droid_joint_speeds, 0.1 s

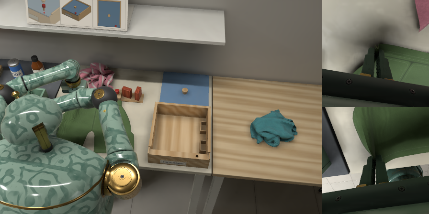R joints 119 -21 -105 88 128 -84 121, 344 169 41, 1 0 -100, 15 -99 0, 4. L joints 97 24 -84 76 118 -111 96, 609 134 29, 0 1 -100, 15 -99 -1, 7. Torso joints 201. Base. Camera -340 -425 1213, 64 10 -77, 18 -98 2

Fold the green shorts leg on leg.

[0.17, 0.17, 0.11, 0.17, 0.15, -0.08, 0.01, 0.94, 0.10, -0.06, -0.01, -0.02, 0.12, -0.08, 0.09, 0.95, 0.000, 0.000, 0.000, 0.00]
